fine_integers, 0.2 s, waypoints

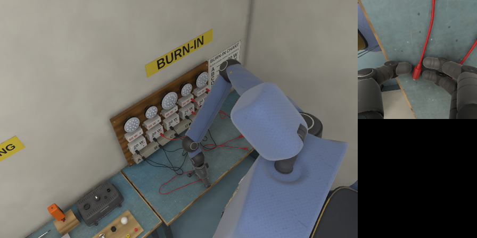R 475 -254 2, -7 -9 -99, 89 -46 -2, 21, tips 0 -23 158, 15 20 157, -15 21 160. Base. Camera 8 395 1424, 47 -50 -73, -78 -61 -8
47478,-25383,155,26414,16063,-1668,2084,0,-2295,15783,1517,1969,15733,-1517,2108,16023,0,0,0

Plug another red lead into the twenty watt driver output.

47385,-25362,-264,26418,16094,-1777,1829,0,-1892,15884,1517,1970,16136,-1517,1707,16022,2,14,7
